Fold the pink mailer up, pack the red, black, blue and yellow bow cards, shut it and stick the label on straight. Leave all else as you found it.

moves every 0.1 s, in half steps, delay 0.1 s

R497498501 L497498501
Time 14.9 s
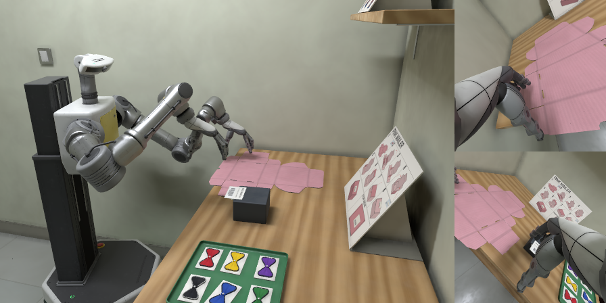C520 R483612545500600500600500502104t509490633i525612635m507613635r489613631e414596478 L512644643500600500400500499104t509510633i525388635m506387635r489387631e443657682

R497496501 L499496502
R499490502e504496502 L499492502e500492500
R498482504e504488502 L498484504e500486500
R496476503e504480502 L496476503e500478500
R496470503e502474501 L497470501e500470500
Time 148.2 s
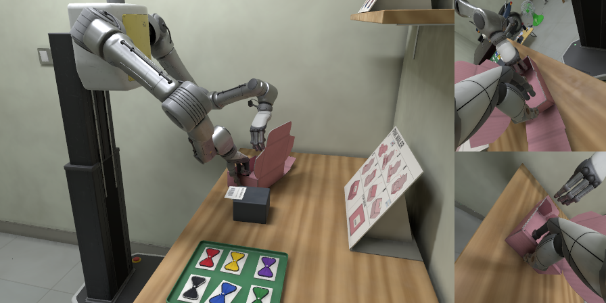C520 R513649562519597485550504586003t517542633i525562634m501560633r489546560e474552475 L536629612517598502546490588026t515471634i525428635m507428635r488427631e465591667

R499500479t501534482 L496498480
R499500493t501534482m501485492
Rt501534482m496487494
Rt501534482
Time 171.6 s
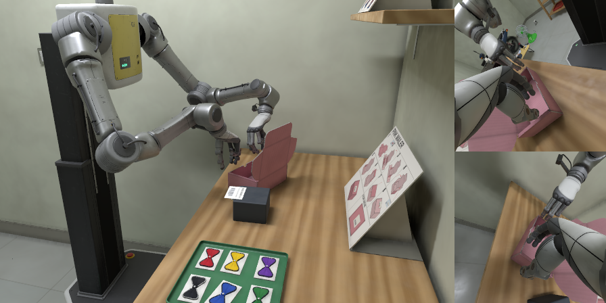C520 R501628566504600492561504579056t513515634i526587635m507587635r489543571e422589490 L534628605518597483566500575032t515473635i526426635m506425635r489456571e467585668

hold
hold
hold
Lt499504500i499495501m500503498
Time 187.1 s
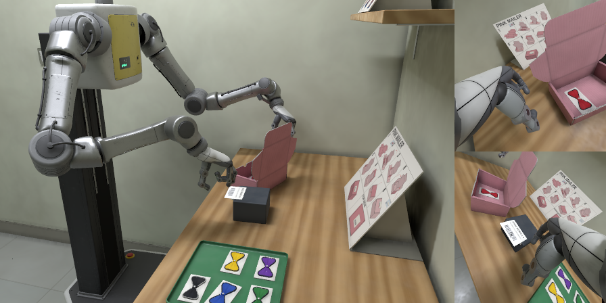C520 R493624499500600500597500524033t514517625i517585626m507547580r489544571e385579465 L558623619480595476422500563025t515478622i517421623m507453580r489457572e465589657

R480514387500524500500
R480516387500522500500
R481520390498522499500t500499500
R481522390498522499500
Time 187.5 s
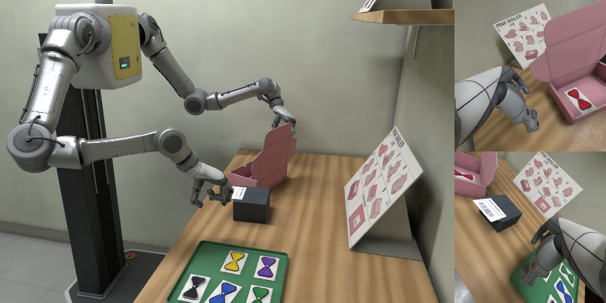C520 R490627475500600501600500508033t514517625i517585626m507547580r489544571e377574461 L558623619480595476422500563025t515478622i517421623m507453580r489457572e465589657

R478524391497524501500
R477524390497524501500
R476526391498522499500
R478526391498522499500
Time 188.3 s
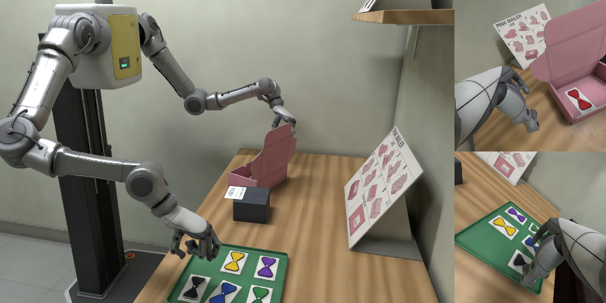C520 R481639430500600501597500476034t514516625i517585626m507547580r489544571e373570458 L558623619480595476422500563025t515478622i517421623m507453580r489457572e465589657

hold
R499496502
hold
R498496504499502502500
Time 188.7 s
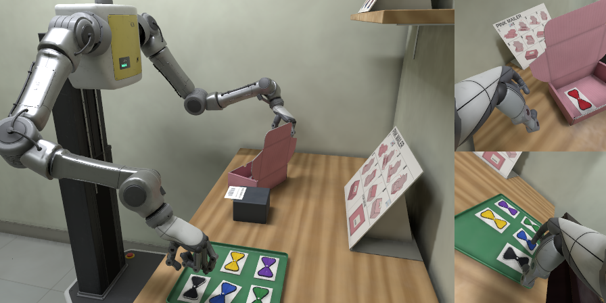C520 R481640426500600500597500475034t514516625i517585626m507547580r489544571e374569458 L558623619480595476422500563025t515478622i517421623m507453580r489457572e465589657

hold
R501512503500500500500
R504536506
R503554508
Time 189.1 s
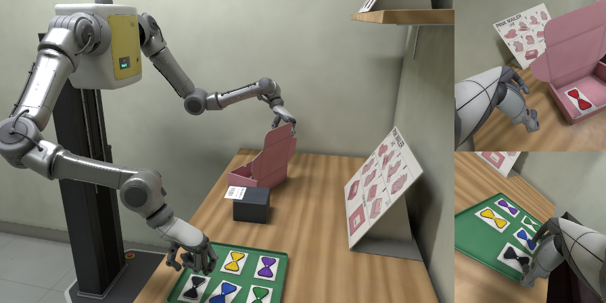C520 R481643427500600500597500474034t514516625i517585626m507547580r489544571e375571459 L558623619480595477422500563025t515478622i517421623m507453580r489457572e465589657

R501560507
R500552504
R498536504
R498518504
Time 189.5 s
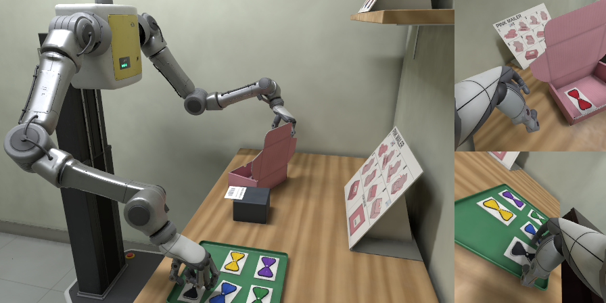C520 R482654427500600500597500474034t514516625i517585626m507547580r489544571e379576462 L558623619480595477422500563025t515478622i517421623m507453580r489457572e465589657

R497506501
hold
Rt500499501i499501501
Rt501503498i500497498
Rt501507498i500493498
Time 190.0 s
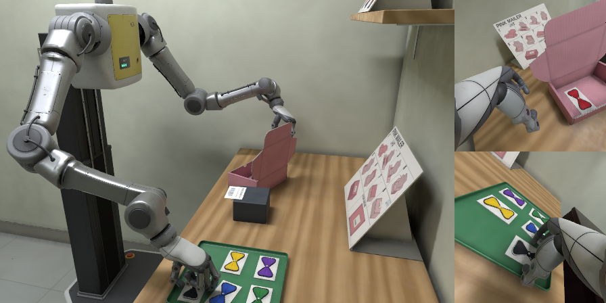C520 R482654427500600500597500474033t514516625i516584626m507547580r489544571e379576462 L558623619480595476422500563025t515478622i517421623m507453580r489457572e465589657

Rt502510498i501490498
R496500503t500501501i500499500
Rt500503501i501497500m500500498r500500498
Rt500503500m500500497r500500497
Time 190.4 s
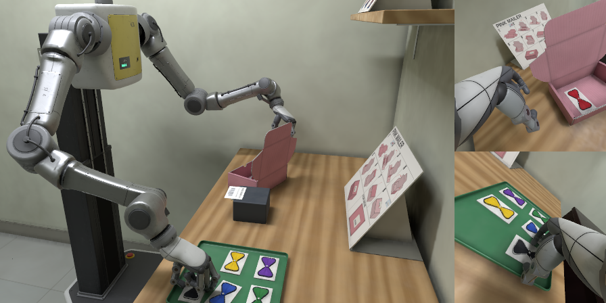C520 R482655427500600500597500474028t515520623i516581624m507547580r489544571e379576463 L558623619480595476422500563025t515478622i517421623m507453580r489457572e465589657

R497496501t500505498i500495498m500500496r500500497
R497490501i500495498m500500497r500501497
R497464501t500505498m500500498
R498430504t500506498i501494498m500500498r500501498
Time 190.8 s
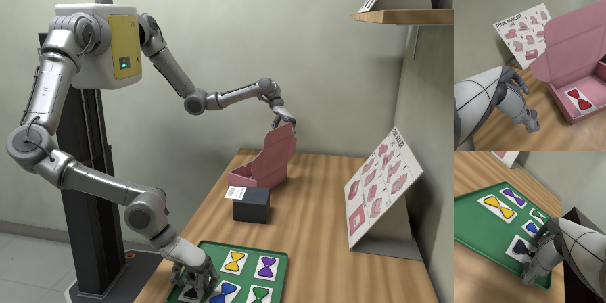C520 R481654427500600500597500474028t515520623i516581624m507547576r489544567e378575462 L558623618480595477422499563025t515478622i517421623m507453580r489457572e465589657

R502416525500494500500
R505430564500486500500t500508499i501492498m500500498r500500498
R509446595500480500500t500509499i501491498m500500497r500500498
R512452607500478500500t500510498i501490497r500501498
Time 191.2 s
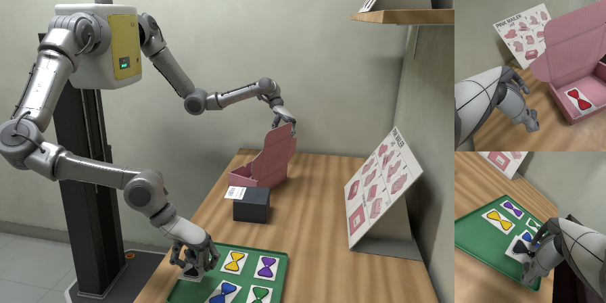C520 R482640435500600500598500480028t515520622i517581623m507547573r489545565e373571459 L558623619480595476422500563025t515478622i517421623m507453580r489457572e465589657

R514452608502476501500t501511498i502489497m500501498r500501498
R514454608502476501500t501512498m500501498r500501498
R511456609502476501500t501512498i502488497m500501498
R510458611502476501500t501512497m500500498r500500498
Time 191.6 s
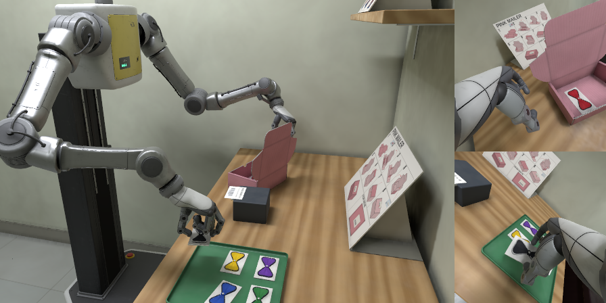C520 R485630456500600499600500496029t515520623i517581624m507548570r489546562e372571459 L558623619480595476422499563025t515478622i517421623m507453580r489457572e465589657

R510460611502476501500t501512497i501487496
R512464612503476499500t501512497m500500499
R511468613503476499500t501512497r500501500
R510470615502476501500t501512497r500501500
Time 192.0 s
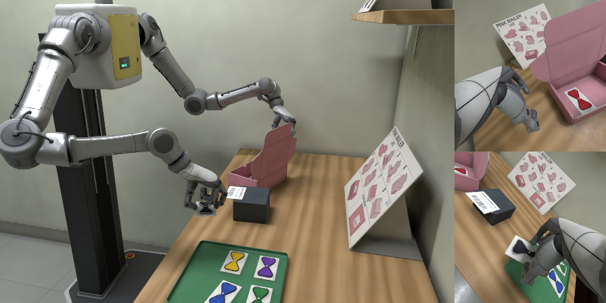C520 R487623479500600500599500513029t515520623i516581624m507548568r489546560e376572460 L558623619480595477422500563025t515478622i517421623m507453580r489457572e465589657

R508474614500476500500t501512497
R510478615500476500500t501513497
R510486615502476501500t501513497
R512492616502476501500t501512497
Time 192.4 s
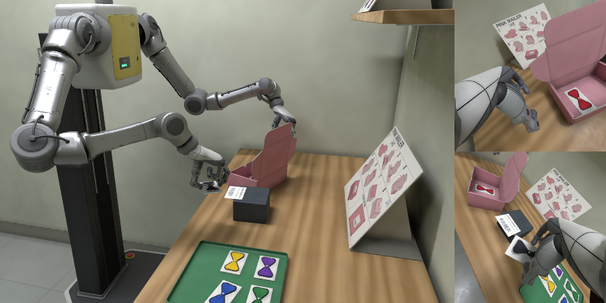C520 R489618502500600499596500529029t515520622i516581624m507548568r489547560e385577463 L558623619480595477422499563025t515478622i517421623m507453580r489457572e465589657

R515500615502476501500t501512497
R518506612500478500500t501512497
R524514609500478500500t501513497
R531520609503476499500t501513497
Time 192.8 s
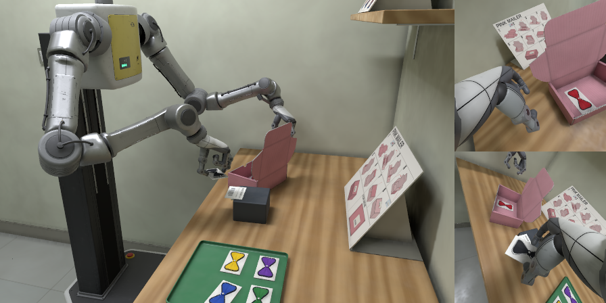C520 R493619525500600499590501544029t515520622i516581624m507548568r489547560e397583471 L558623619480595477422499563025t515478622i517421623m507453580r489457572e465589657

R537524606503476499500t501512497e573528556
R544526600501476498500t501512498
R552526597500478500500t501512498
R558524593500478500500t501513497
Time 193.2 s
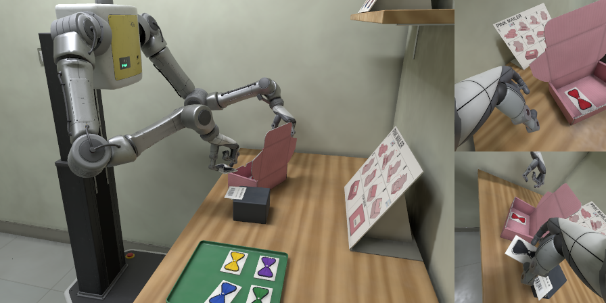C520 R501624546500600499581500559029t515520623i516581624m507548568r489547560e413588482 L558623619480595476422500563025t515478622i517421623m507453580r489457572e465589657

R563522591503478499500t501513497
R567520589503476499500t501513497
R570516586501476498500t501512497
R571512584501478498500t501512497
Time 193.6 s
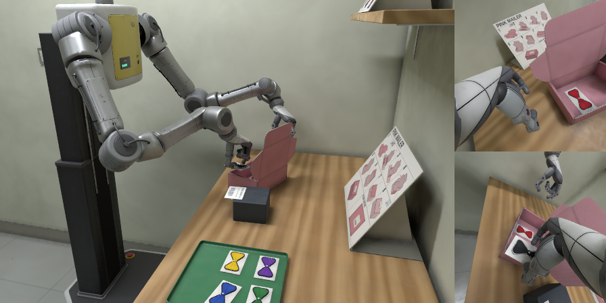C520 R514630565499600500570501571029t515520623i516581624m507548568r489547560e432586494 L558623619480595476422500563025t515478622i517421623m507453580r489457572e464589657

R557506567501484498500t501513497
R529502533501492498500t501513498
Rt501512498
Rt501512497
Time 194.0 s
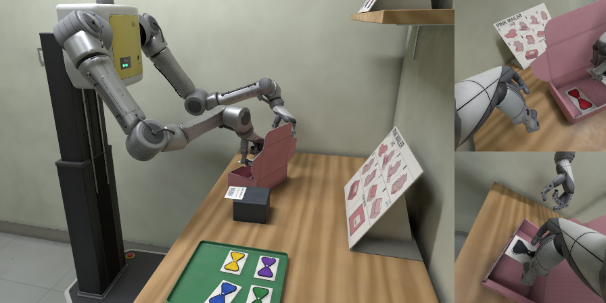C520 R524631576499600499563501578029t515520623i516581624m507548568r489547560e441583502 L558623619480595476422500563025t515478622i517421623m507453580r489457572e464589657

Rt501513497
Rt501513497
Rt501512497
R500500500t501512497
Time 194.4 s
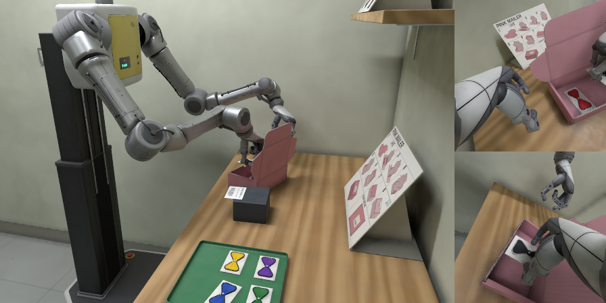C520 R524631576500600500563500578029t515520623i516581624m507548568r489547560e440584501 L558623619480595476422500563025t515478622i517421623m507453580r489457572e464589657

Rt501512497
Rt501512498
Rt501512498
Rt501512498
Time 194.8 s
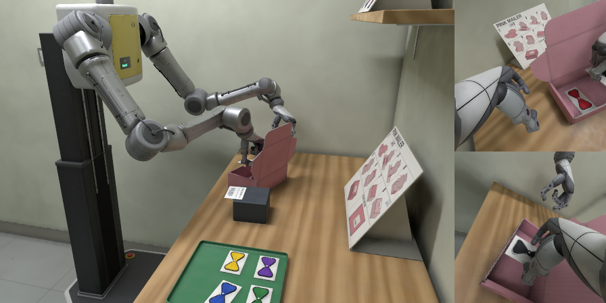C520 R524631576500600500563500578029t515520623i517581624m507548568r489547560e441584502 L558623619480595476422500563025t515478622i517421623m507453580r489457572e464589657

R499504497t501513497
R503534493t501513497
R506566487t501513497
R503586488t501513497
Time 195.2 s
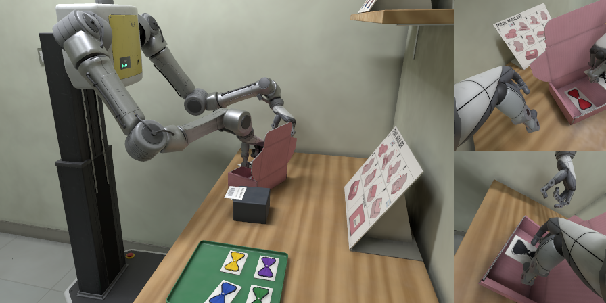C520 R525638574500600500563501578029t515520623i517581624m507548568r489547560e440584503 L558623619480595476422500563025t515478622i517421623m507453580r489457572e464589657

R501586494t501513497
R496566498t501513497
R496540498t501513497
R496520500t501513497
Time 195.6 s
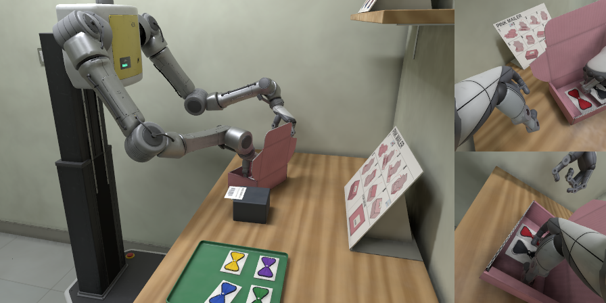C520 R525652574500600500563501578029t515520623i517581624m507548568r489547560e438587506 L558623619480595476422500563025t515478622i517421623m507453580r489457572e464589657

R498510499t500509498i501490497
R498504499t500503499i500497499
Rt500500501i500501500
Rt500499501
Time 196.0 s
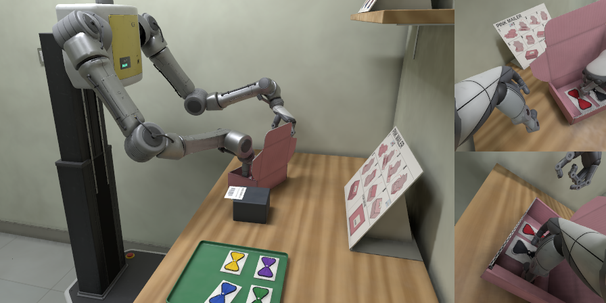C520 R525654574500600500563500578029t515520623i516581623m507548568r489547560e438587507 L558623619480595476422500563025t515478622i517421623m507453580r489457572e464589657

Rt500498502i500502500
Ri500503501m500499503r500499503
Rt500499500m500499507r500499506
Ri500501501m500498508r500499506
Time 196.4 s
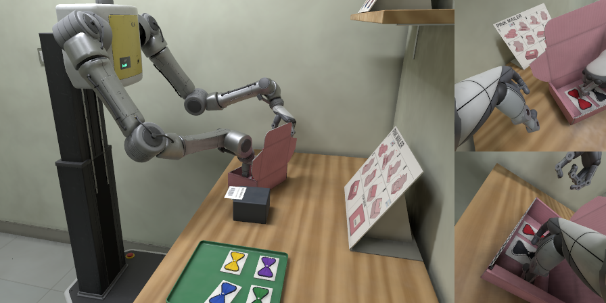C520 R525654574500600500563500578032t514518624i516584624m507547572r489546564e438587507 L558623619480595476422500563025t515478622i517421623m507453580r489457572e464589657

Rm500500507r500499505
Rm500500505r500498504
Rr500498504
hold
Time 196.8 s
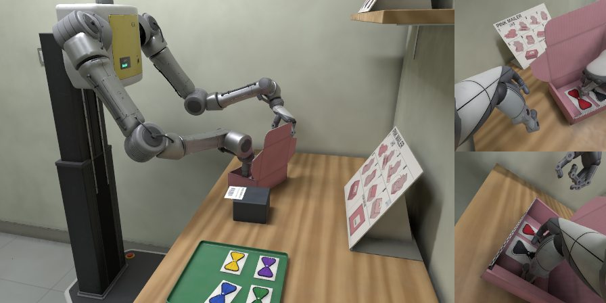C520 R525654574500600500563500578032t514518624i516584625m507547579r489544570e438587507 L558623619480595476422500563025t515478622i517421623m507453580r489457572e464589657

hold
hold
R496496500
hold
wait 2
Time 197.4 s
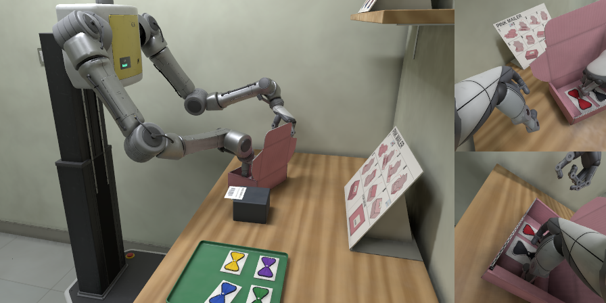C520 R525654574500600500563500578032t514518624i516584625m507547580r489543571e438587507 L558623619480595476422500563025t515478622i517421623m507453580r489457572e464589657

R498488499
R498470499
R496434498
R492404494
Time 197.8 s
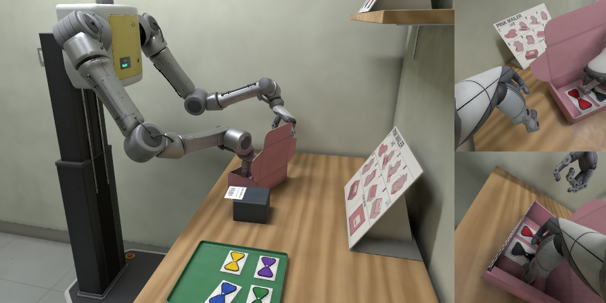C520 R525648574500600500563500578032t514518624i516584625m507547580r489543571e438586505 L558623619480595476422500563025t515478622i517421623m507453580r489457572e464589657

R477396478502504501500
R460408459502510501500t500499500
R442440435500518500500
R433468416499524502500
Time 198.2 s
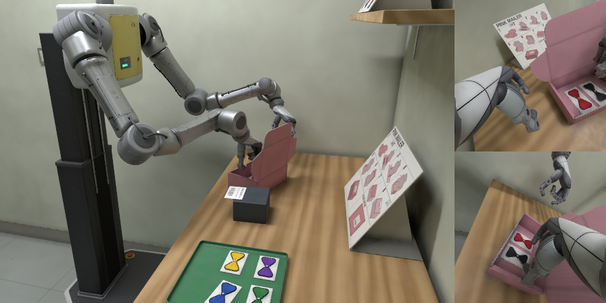C520 R518630566501600500568499573032t514517624i516584625m507547580r489543571e432585494 L558623619480595476422500563025t515478622i517421623m507453580r489457572e464589657

R431484406499528502500
R436484401499530502500
R444480399500530500500
R453478394499530502500i500500501
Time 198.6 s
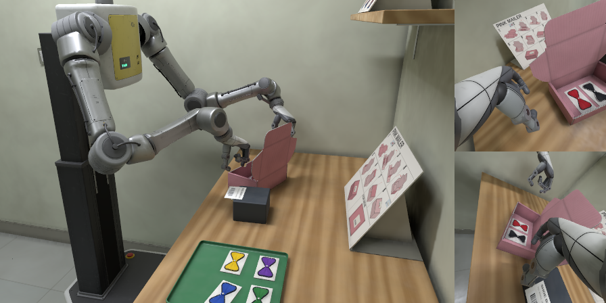C520 R506626547501600500582499558032t514517624i516584625m507547580r489543571e414587482 L558623619480595476422500563025t515478622i517421623m507453580r489457572e464589657

R466478389499530502500
R478482386499530502500
R488488384500530500500
R495492383500530500500
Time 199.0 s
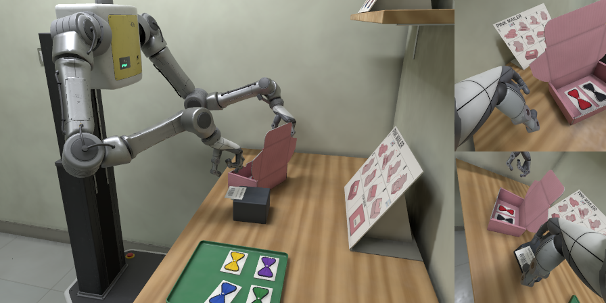C520 R501622524500600500592500540032t514517624i516584626m507547580r489543571e401584473 L558623619480595476422500563025t515478622i517421623m507453580r489457572e465589657

R500498383500530500500
R501504385499530502500t500500501i500501500
R499510385497530501500
R501512385498530499500
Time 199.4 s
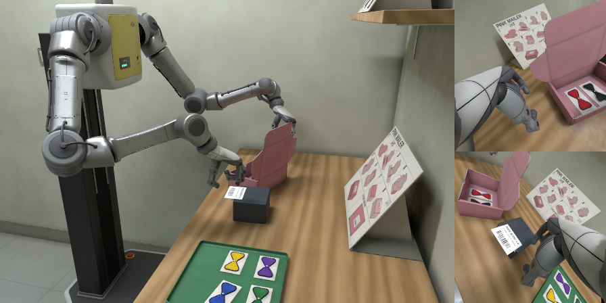C520 R502623500500600501598500519033t514517624i516585626m507547580r489543571e394580467 L558623619480595476422500563025t515478622i517421623m507453580r489457572e465589657

R498514386498530499500
R497516388498528499500t500499500
R495520387498530499500
R497522388498530499500
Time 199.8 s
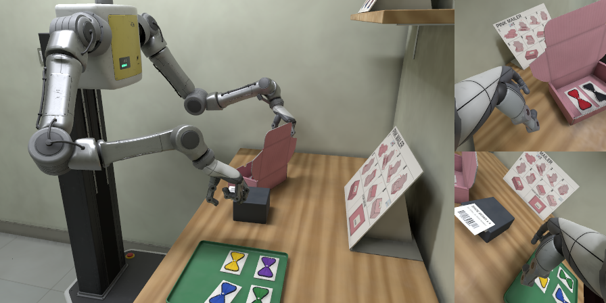C520 R502627476500600501600500499034t514516625i516585626m507547580r489543571e389578464 L558623619480595476422500563025t515478622i517421623m507453580r489457572e465589657

R495522387498530499500
R494522389498530499500
R493524388498530499500
R493526388497530501500i500500501
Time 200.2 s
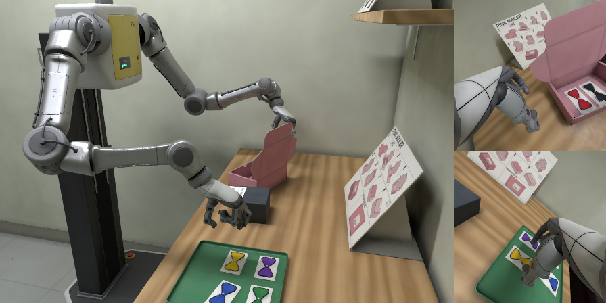C520 R501632453500600501597500478034t514516625i516585626m507547580r489543571e388577464 L558623619480595476422500563025t515478622i517421623m507453580r489457572e465589657

R492526390497528501500
R492526390498530499500
R492526390498530499500
R490524398498528499500
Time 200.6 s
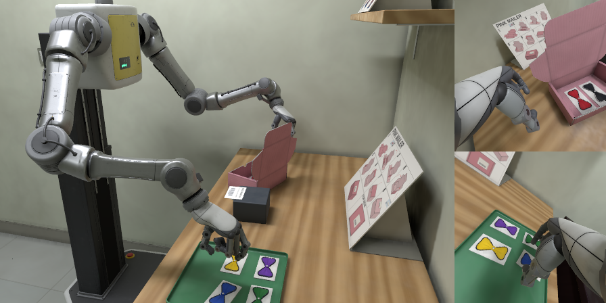C520 R500638429500600501591501458034t514516625i516585627m507547580r489543571e392577463 L558623619480595476422500563025t515478622i517421623m507453580r489457572e465589657

R495514436498518499500
hold
R499498502
hold
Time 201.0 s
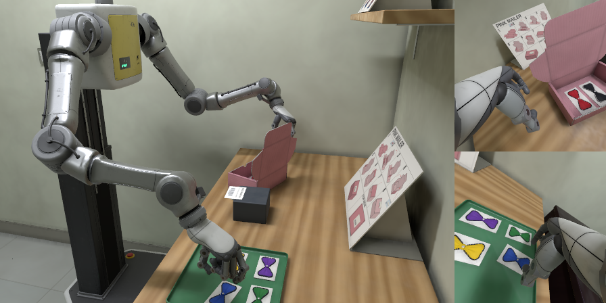C520 R499640421500600501587500451034t514516625i516585627m507547580r489543571e395576463 L558623619480595477422500563025t515478622i517421623m507453580r489457572e464589657

hold
hold
R500498504
R502498505
hold
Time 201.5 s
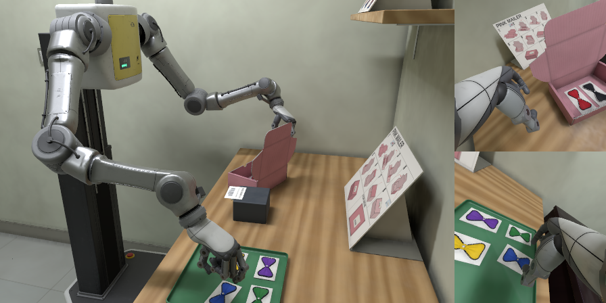C520 R499640421500600500587500451034t514516625i516585627m507547580r489543571e395577463 L558623619480595477422499563025t515478622i517421623m507453580r489457572e465589657

hold
R498496504
hold
R498510504
R498534504
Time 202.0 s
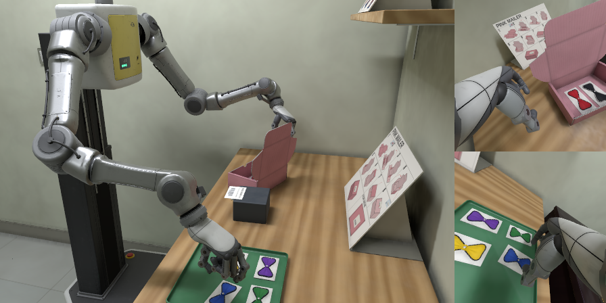C520 R499641421500600500587500451034t514516625i516585627m507547580r489543571e395577464 L558623619480595476422500563025t515478622i517421623m507453580r489457572e465589657

R500554504
R500560504
R498552504
R496536503
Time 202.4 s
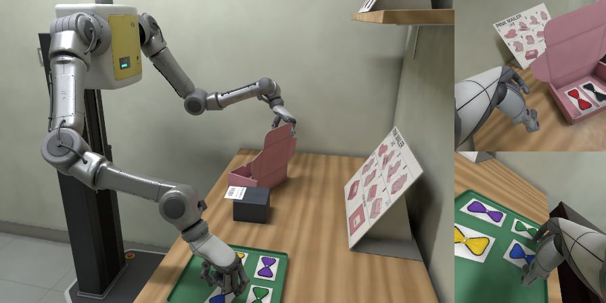C520 R500653422500600501587500451034t514516625i516585627m507547580r489543571e399580468 L558623619480595477422499563025t515478622i517421623m507453580r489457572e465589657

R498518504
Ri500501500
R496504503499500502500
Rt500500501
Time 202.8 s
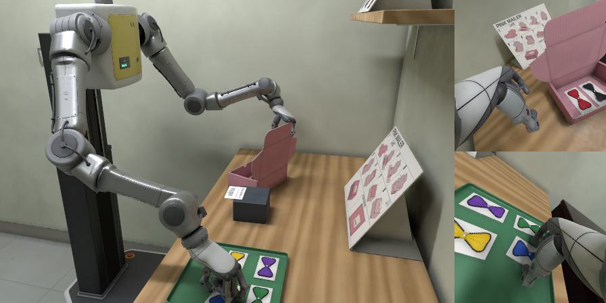C520 R499654422501600500587500451034t514516624i516585626m507547580r489543571e400581469 L558623619480595476422500563025t515478622i517421623m507453580r489457572e465589657

Rt501503498i500497498
Rt501507498i500493498
Rt502510498i501490498
Rt501504500i501496499
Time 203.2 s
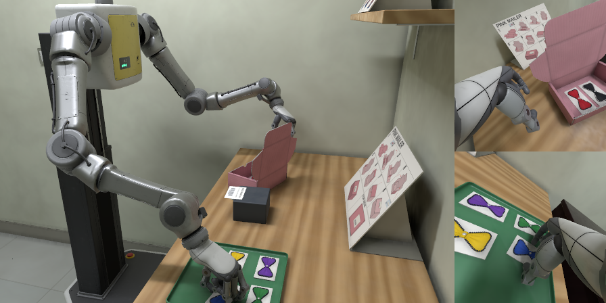C520 R500655422500600500587500451028t515520623i516581624m507547580r489543571e400581469 L558623619480595476422500563025t515478622i517421623m507453580r489457572e465589657

Rt500502500r500500499
Rt500504500i501495498m500500497r500500497
R499496502t500505499i500494499
R498488504m500500496r500500497
R499464502t500506498i501493498m500500497r500500497
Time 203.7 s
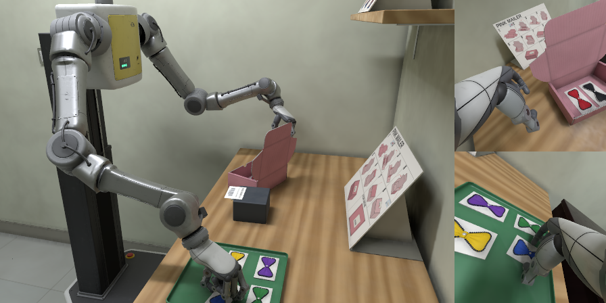C520 R500654422500600500587500451028t514519623i516581624m507547576r489543568e400581469 L558623619480595476422499563025t515478622i517421623m507453580r489457572e465589657

R497430501t500507498i501492498m500500497
R496418522500494500500t500508498i501491498m500500497r500501497
R492434565500484500500t501510498m500500497
R490450597500478500500t501511498i502490497m500501497r500501498
